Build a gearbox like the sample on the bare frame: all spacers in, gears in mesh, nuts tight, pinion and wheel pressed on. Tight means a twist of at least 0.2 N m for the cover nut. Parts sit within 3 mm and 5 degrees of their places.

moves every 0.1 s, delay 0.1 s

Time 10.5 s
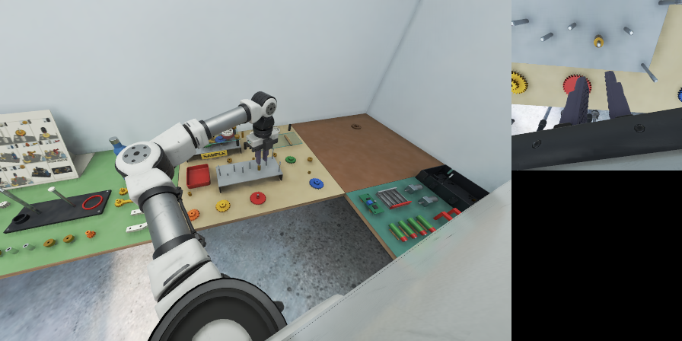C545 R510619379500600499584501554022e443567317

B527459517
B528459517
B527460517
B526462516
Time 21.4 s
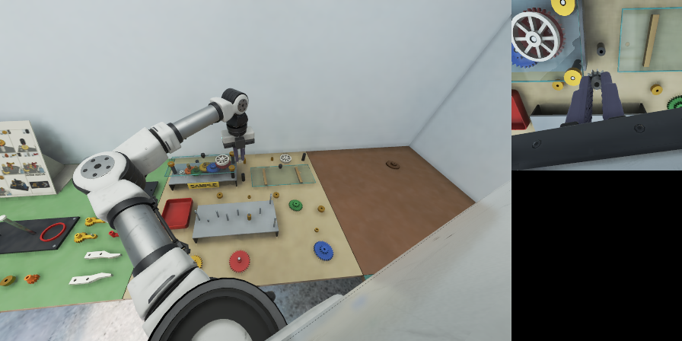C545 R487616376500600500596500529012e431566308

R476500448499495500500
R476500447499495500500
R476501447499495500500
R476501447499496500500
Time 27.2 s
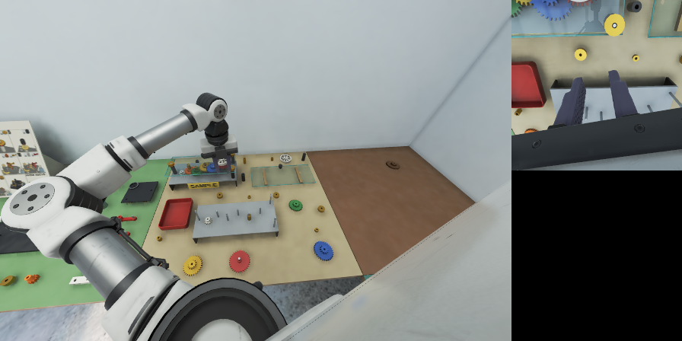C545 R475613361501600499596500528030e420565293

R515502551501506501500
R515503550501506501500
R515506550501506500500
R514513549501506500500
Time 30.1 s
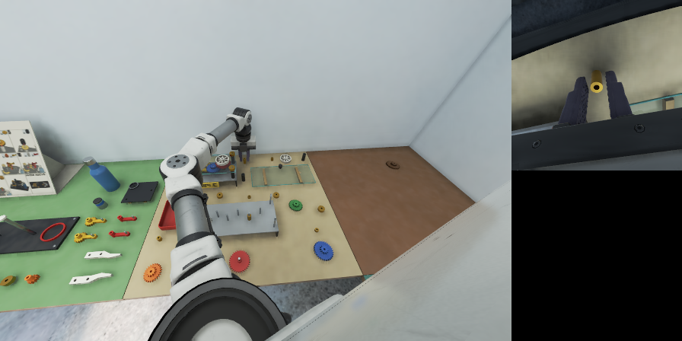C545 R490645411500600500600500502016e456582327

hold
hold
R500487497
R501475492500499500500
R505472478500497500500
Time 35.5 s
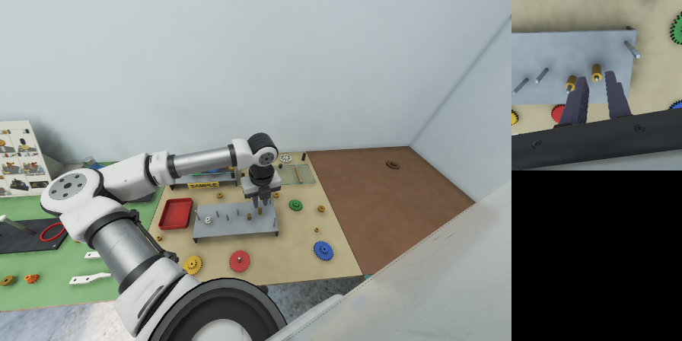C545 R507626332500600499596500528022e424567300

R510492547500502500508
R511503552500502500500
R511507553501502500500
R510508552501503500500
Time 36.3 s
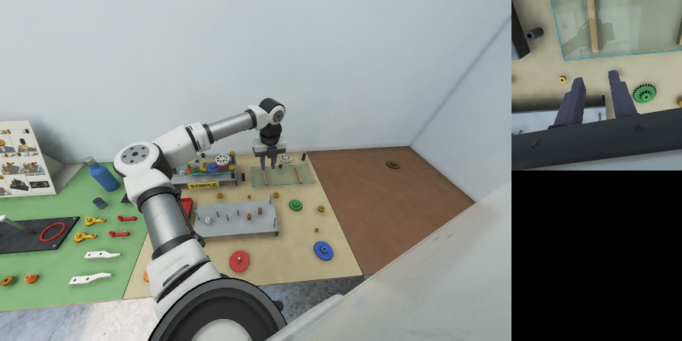C545 R516621371500600499598500522030e445567320

R510509552501502500500
R510509552501502500500
R510510552501502500500
R510517549501502500500
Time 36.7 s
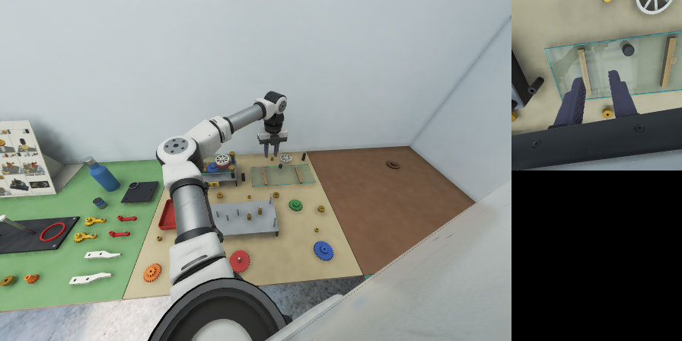C545 R521624396500600499598500517030e461570329

R509525543501503501500
R506531530
R503533518501502500500
R500528508
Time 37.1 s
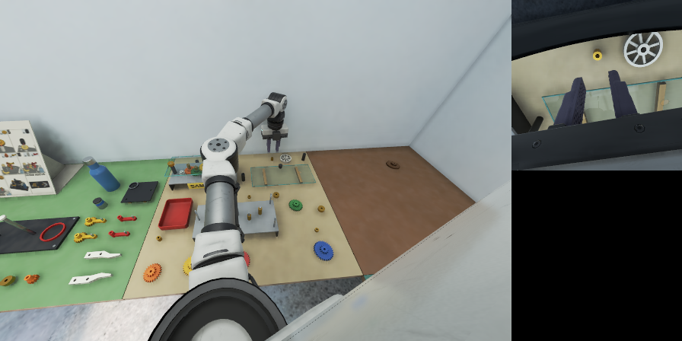C545 R525633414500600498599500514030e482576335

R500520503
R499510501
hold
R500501500
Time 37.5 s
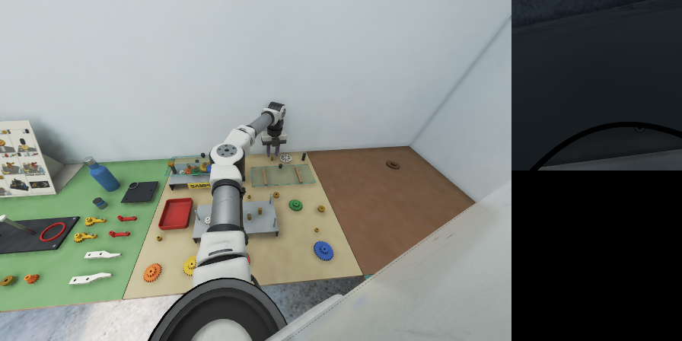C545 R525642416500600499599500513030e484580336

hold
hold
hold
R500505500
R501510499
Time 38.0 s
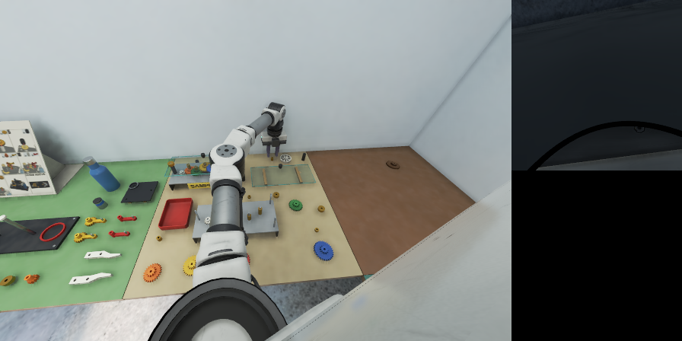C545 R525643416500600499599500513030e484580336

R501513499
R500513500
R499510501
R500505501
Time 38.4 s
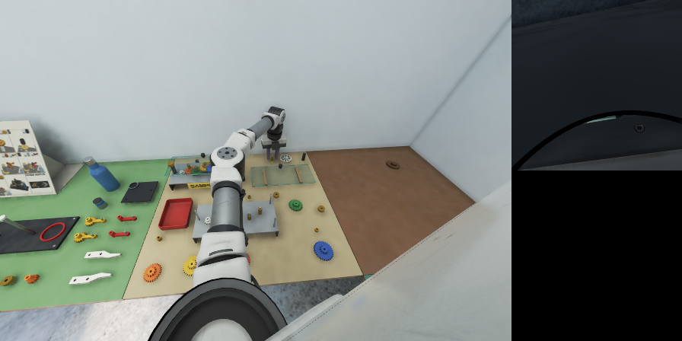C545 R525647416500600499599500513030e484583336

R500502500
hold
hold
R500500500500500500470
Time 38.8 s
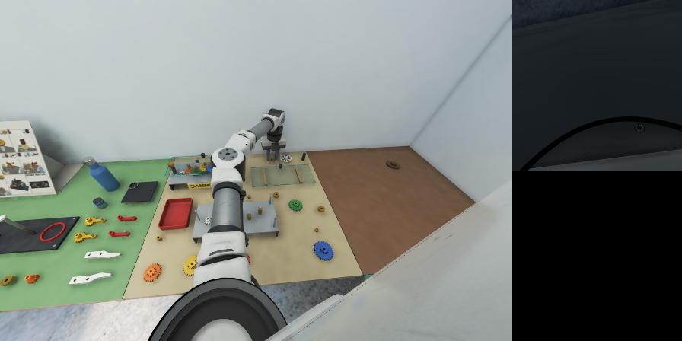C545 R525649416500600499599500513030e485584336

hold
hold
hold
hold
hold
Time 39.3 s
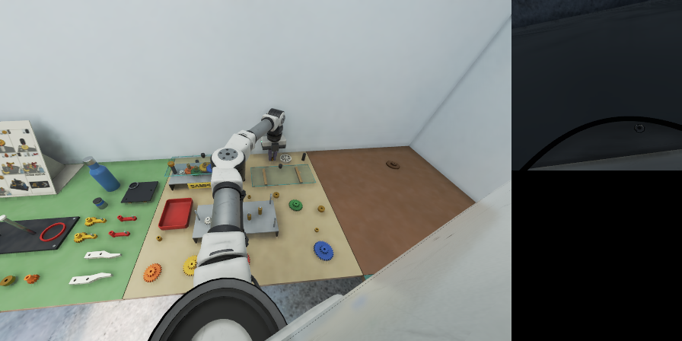C545 R525649416500600499599500513012e485584336

hold
hold
R497489494
R494479485500499500500
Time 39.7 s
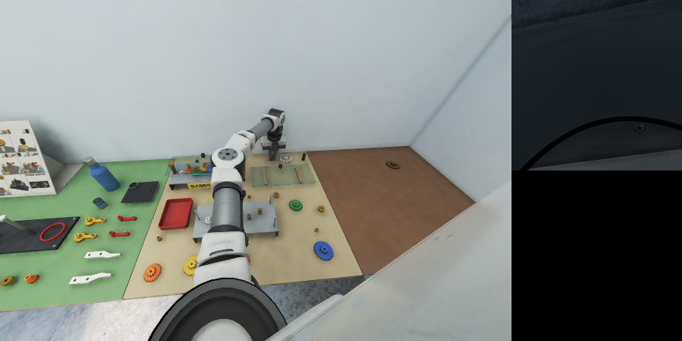C545 R525649416500600499599500513012e485584336

R487477471500498500500
R482482458500498500500
R479485451500497500500e441492479
R479485449499497500500e447494477
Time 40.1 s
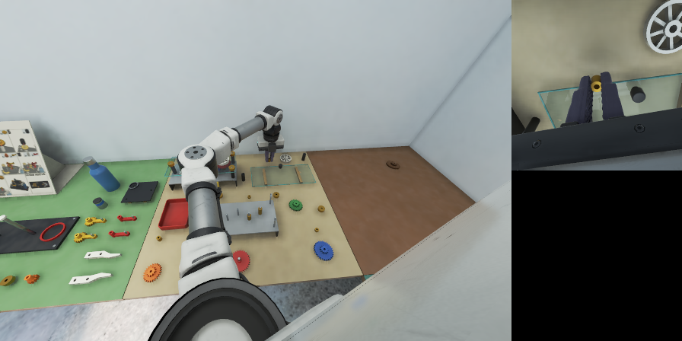C545 R519640402500600501599500516012e466578332

R479486448498497500500
R479485449499497499500
R478488449499497500500
R478486449499497500500
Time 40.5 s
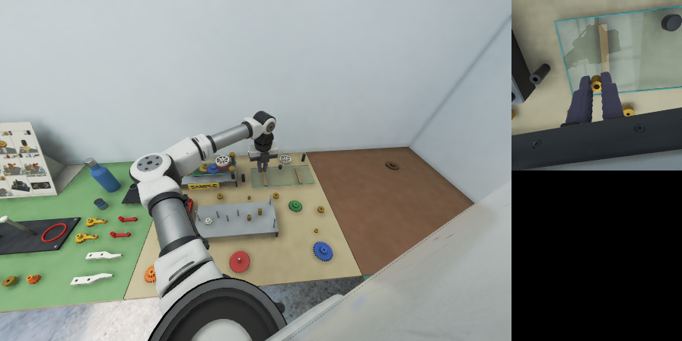C545 R510635380500600501598500520012e444576321

R479485449
R479486449499498500500
R479486449499497500500
R479486449498497500500
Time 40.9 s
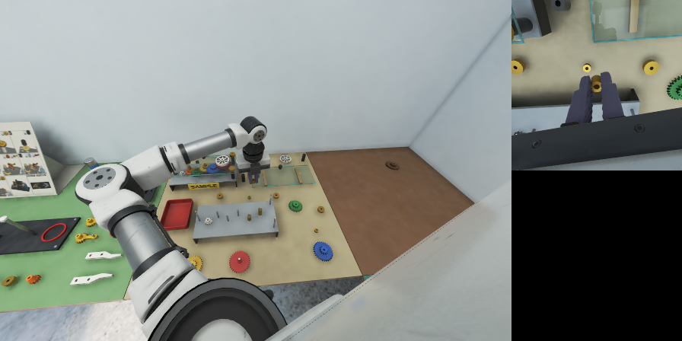C545 R501629358500600501597500524012e429573307

R478486449498497500500
R479487450499497500500
R482493456499497499500
R485500465
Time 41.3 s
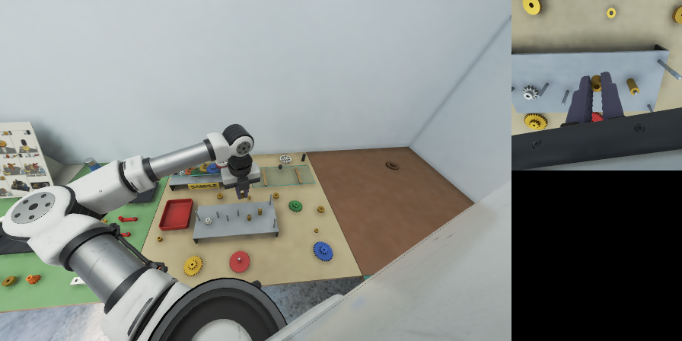C545 R491623336500600500596500528012e417569289

R491509480499499500500
R497514494
R500511500
hold
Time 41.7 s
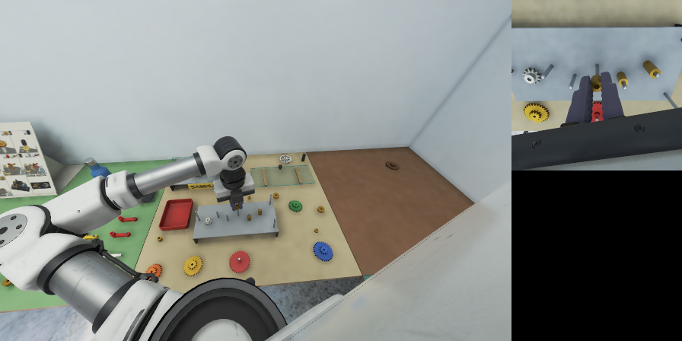C545 R488626329500600499596500530012e412571280

hold
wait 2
R501502499
R501503499
R500504500
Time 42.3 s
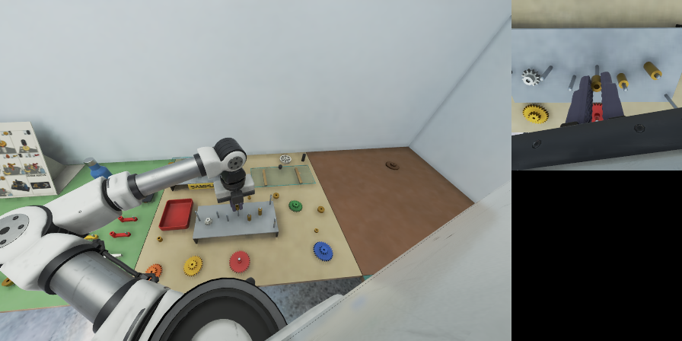C545 R488628329500600499596500530012e412572280

R500504500
R500504500
R500504500
R500503500
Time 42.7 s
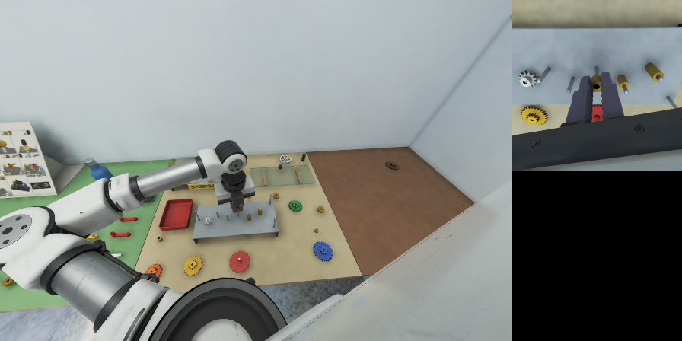C545 R488629329500600499596500530012e412573280

R500502500
hold
R500501500
hold
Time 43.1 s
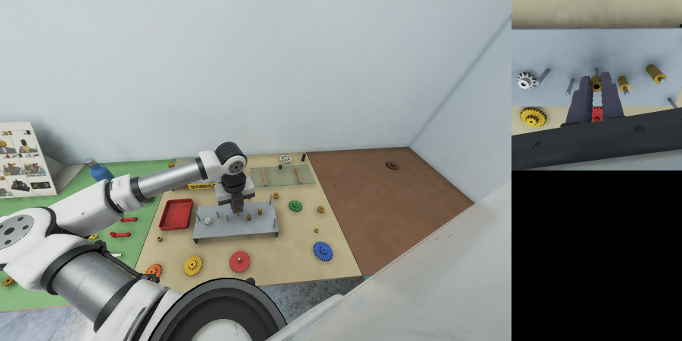C545 R488630329500600499596500529012e412573280

hold
R500511500
R500522500
R500521500
R500512500500500500515
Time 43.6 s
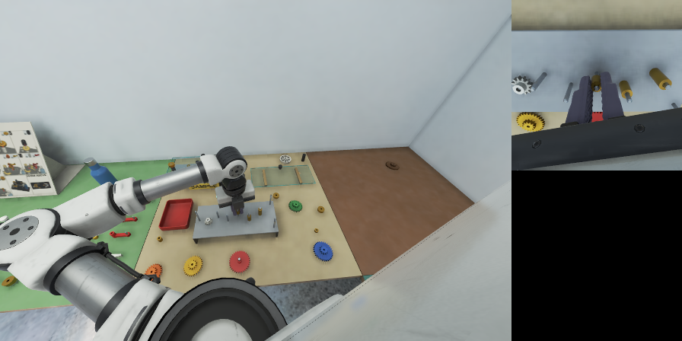C545 R488635329500600499596500529012e412575281

R500505500500499500510
hold
hold
hold
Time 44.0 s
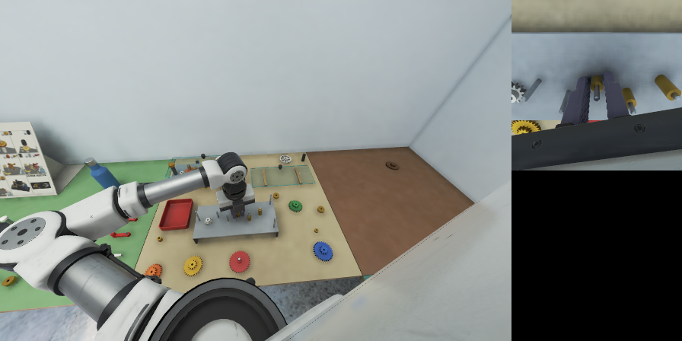C545 R488638329500600499595500530026e412577281

hold
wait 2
R500486500
R501472502
R504466511
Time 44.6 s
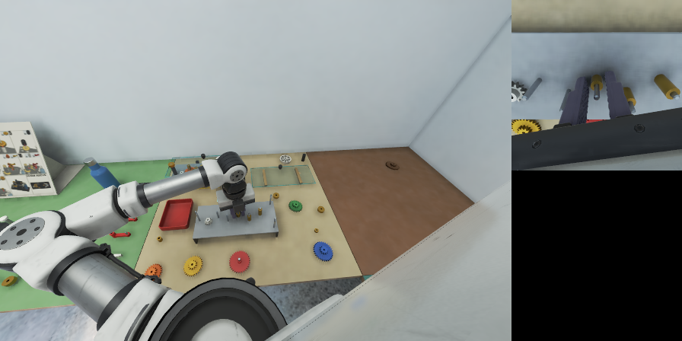C545 R489636329500600499595500530022e412576281

R508470522
R511487536
R514506546500500500508
R514520547
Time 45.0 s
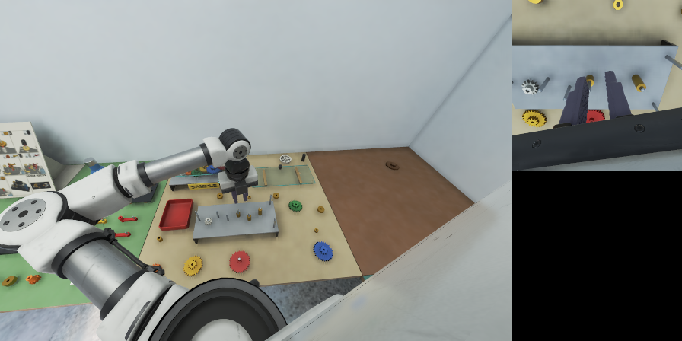C545 R491625338500600499595500530022e416570288

R513529541
R509534528
R504536516
R501530507
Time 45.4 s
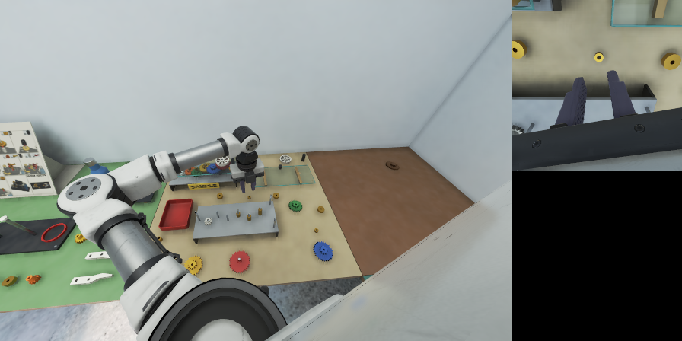C545 R497636355500600498595500530030e424575301

R500521502
R500511500
hold
hold
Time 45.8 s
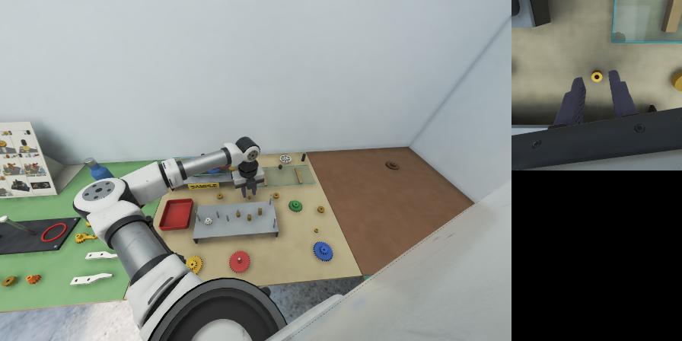C545 R497645357500600499595500530030e425580303

hold
R500505499
R500510499
R500510500
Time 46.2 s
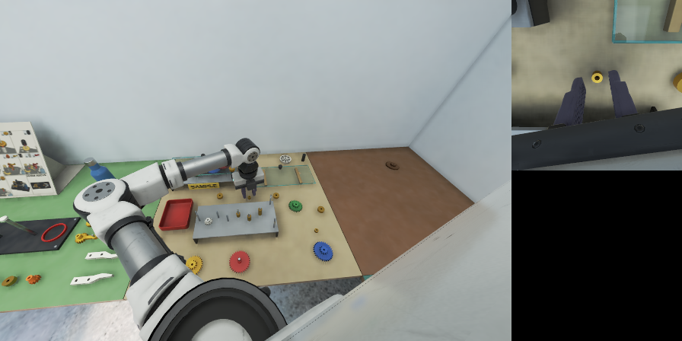C545 R497647356500600499595500530030e425580303

R500508500
R500506500
R500504500
hold
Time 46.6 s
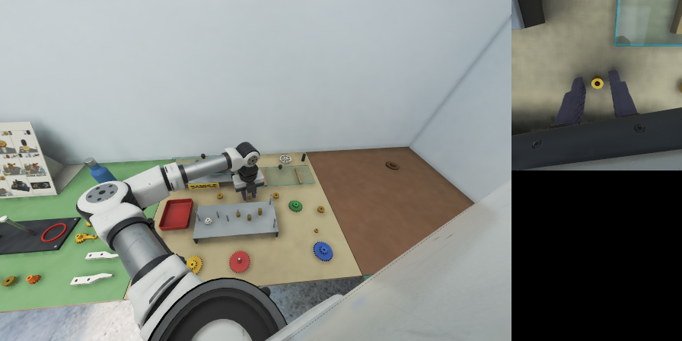C545 R497650356500600499595500530030e425582303

hold
R500500500500500500470
hold
hold
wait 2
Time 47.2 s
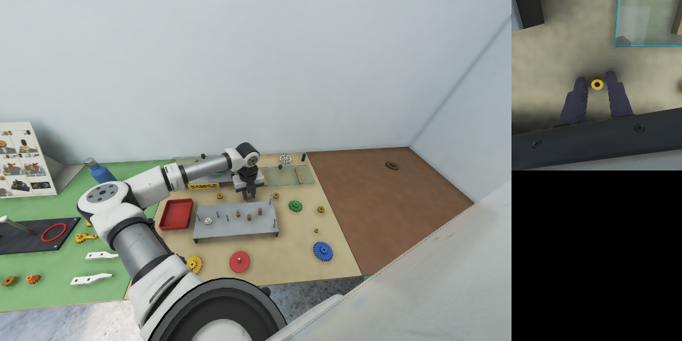C545 R497650356500600499595500530017e425582303

hold
hold
hold
R500486499e498497498
R498471496
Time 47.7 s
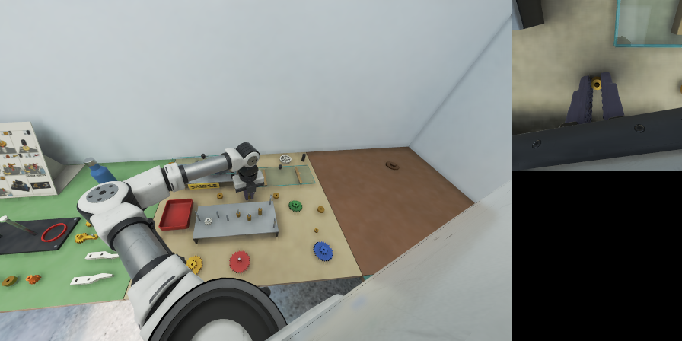C545 R497650356500600499595500530013e425582303

R494460487
R489457477
R483462468
R478471460
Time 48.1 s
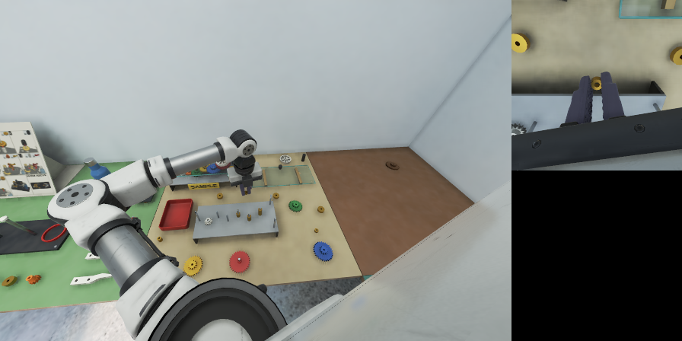C545 R494633350500600500595500530013e421575298

R475478455
R476482455
R478490460
R482498467
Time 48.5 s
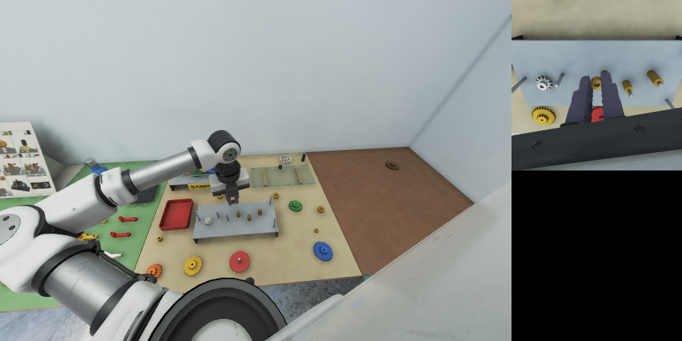C545 R485625333500600500595500530013e412570279

R490508480
R496514493
R499511499
R500504500
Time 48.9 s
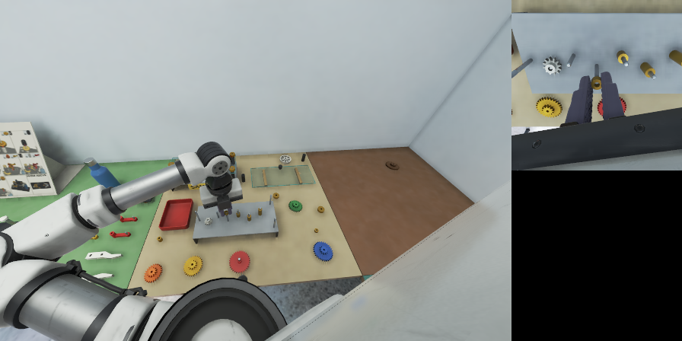C545 R480627324501600499595500530013e408571269

hold
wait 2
R500501501
R500503501
R500504500
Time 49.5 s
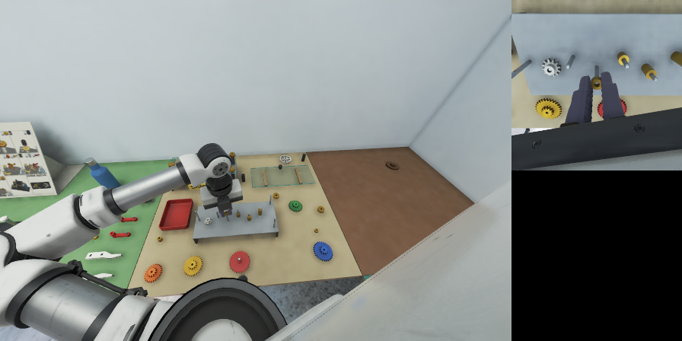C545 R480628324500600499595500530013e408572269

R500504500
R500504500
R500504500
R500504500
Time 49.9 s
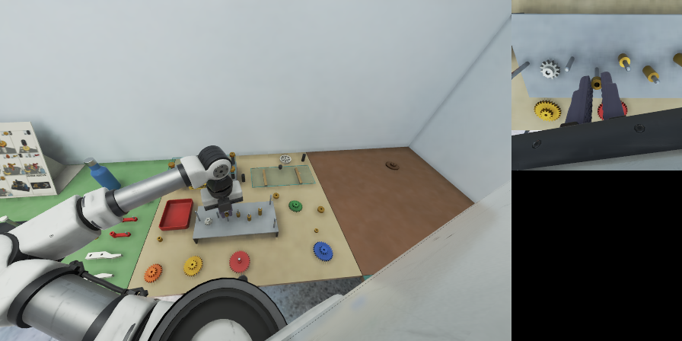C545 R480630324500600499595500530013e408573269

R500503500
hold
hold
hold
R500512500
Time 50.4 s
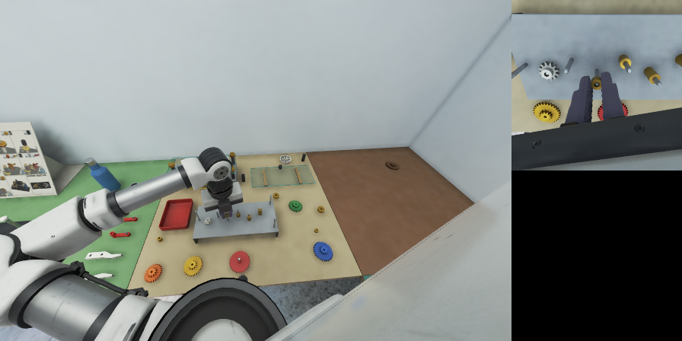C545 R480631324500600499595500530013e408573269

R500523500
R500521500
R500512500500500500515e500511501
R500505500500500500509e500505500
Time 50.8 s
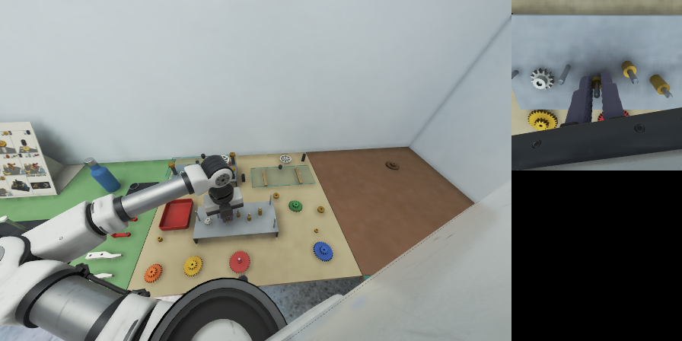C545 R480637324501600499595500530013e408577269

Re500500500
hold
hold
R500501500
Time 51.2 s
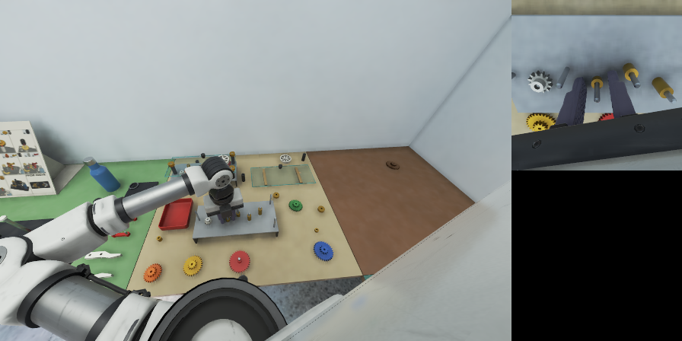C545 R480638324500600499595500530028e408577269

hold
hold
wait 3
R500487500
R499473499
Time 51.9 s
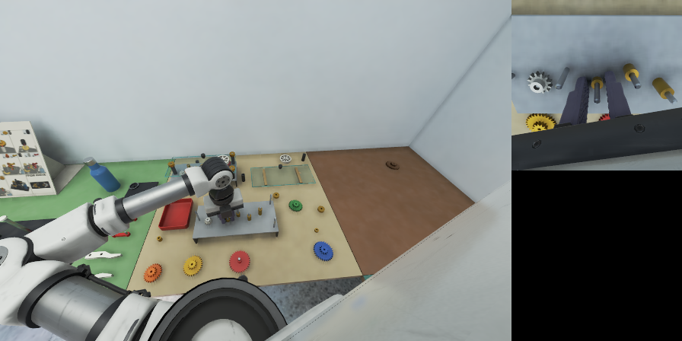C545 R480638324501600499595500530022e408577269

R492465494
R484466488
R472481480
R461499473500500500521
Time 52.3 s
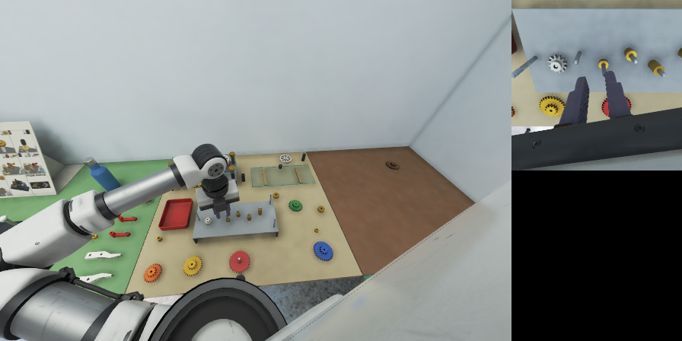C545 R476625322500600499595500530022e407571264

R457508470
R456510470
R457510469
R457510469
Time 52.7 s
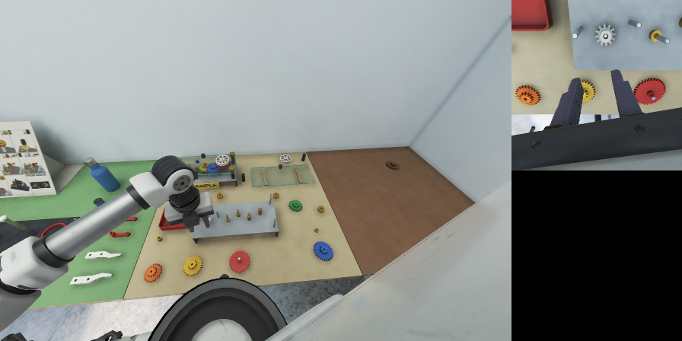C545 R459627310501600500595499530042e406575237

R457509470
R456509470
R457510470
R460511471
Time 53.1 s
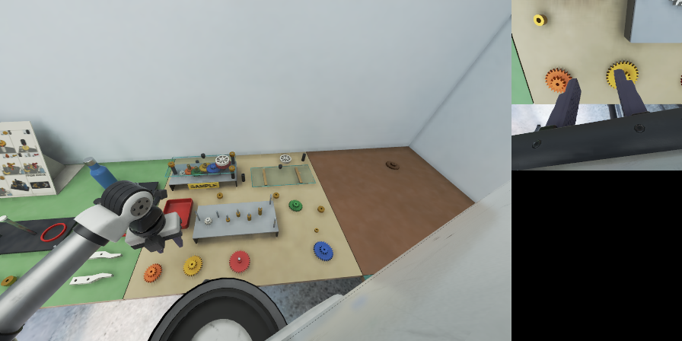C545 R443630299501600500595499530043e412581212

R469518477e517514472
R479523485
R489523493
R496518498
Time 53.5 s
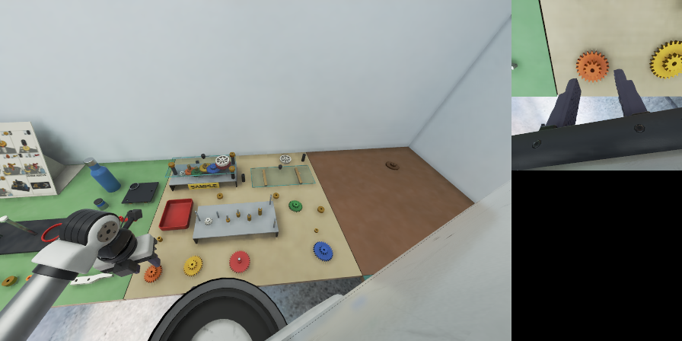C545 R427639288501600500595499530043e419587198

R500510500
hold
hold
hold
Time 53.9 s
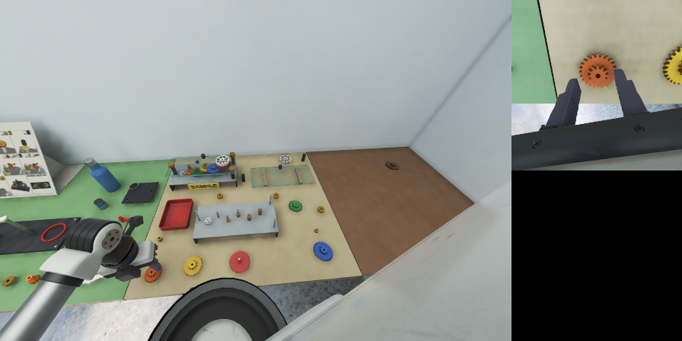C545 R426643287501600500595499530043e420589197

R501505501500497500500
R502510502500495500500
R501510501
R500508500500499500500
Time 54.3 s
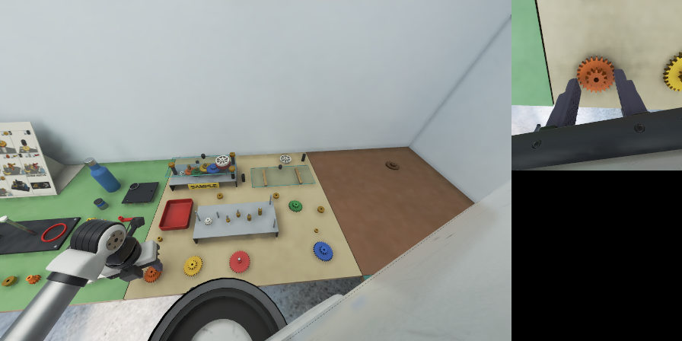C545 R427646288501600500594499534043e420590197

R500506500
R500504500
R500502500
R500501500
